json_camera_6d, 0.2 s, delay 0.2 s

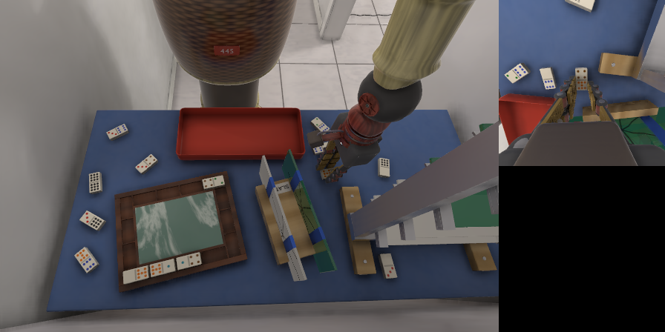R 191 11 635, -4 42 91, 18 90 -40, 24. Base. Camera 1374, 4 -41 -91
{"arm": {"position": [0.191, 0.011, 0.635], "rotation": [0.982, -0.152, 0.111, 0.185, 0.896, -0.404], "gripper": 0.024}, "base": [0.000, 0.000, 0.000]}

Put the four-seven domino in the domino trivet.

{"arm": {"position": [0.192, -0.014, 0.581], "rotation": [0.982, -0.153, 0.111, 0.185, 0.896, -0.404], "gripper": 0.014}, "base": [0.000, 0.000, 0.000]}
